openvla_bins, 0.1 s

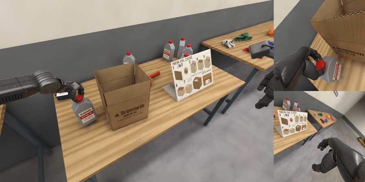R 366 15 367, 9 64 76, 64 -62 45, 58, tips 15 10 125, 24 83 125, 6 83 125, -10 40 66, -22 39 60. L -310 38 674, 0 72 69, -13 68 -72, 28, tips 14 -25 124, 23 -67 125, 6 -67 125, -10 -42 56, -22 -42 51. Base. Head 0 43. Camera 1484, 0 -72 -69

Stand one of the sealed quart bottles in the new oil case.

128 128 128 128 128 128 155 128 128 128 128 128 128 128 128 128 128 128 128 128 128 128 129 121 122 128 128 128 34 128 128 128 128 128 128 128 128 128 128 128 128 128 128 128 128 128 128 128 128
